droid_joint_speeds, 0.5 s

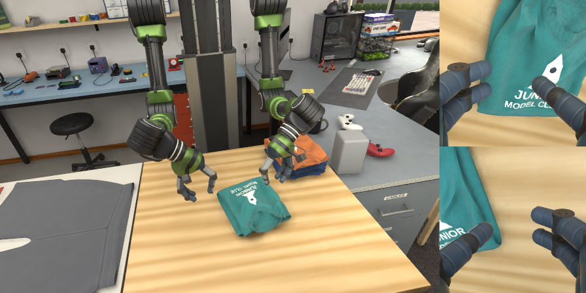R joints 2 18 95 54 -105 105, 573 -127 114, 4 20 -98, 1 -98 -20, 35, tips 0 -27 146, 12 25 147, -12 26 147. L joints -1 8 105 46 -88 123, 545 106 95, 8 -19 -98, 37 -91 20, 37, tips 0 27 145, 12 -27 146, -12 -27 146. Torso joints 621. Base. Camera 1134 -121 632, -83 9 -55, 15 99 -7

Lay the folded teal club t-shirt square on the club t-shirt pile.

[-0.16, 0.08, -0.21, -0.01, 0.02, -0.09, 0.72, 0.000, 0.000, 0.000, 0.000, 0.000, 0.000, 0.000, 0.000, 0.000, 0.02, -0.02, -0.02, 0.00, 0.05, -0.01, 0.72, 0.000, 0.001, 0.001, 0.000, 0.001, 0.000, 0.000, 0.001, 0.000, 0.000, 0.000, 0.000, 0.000]
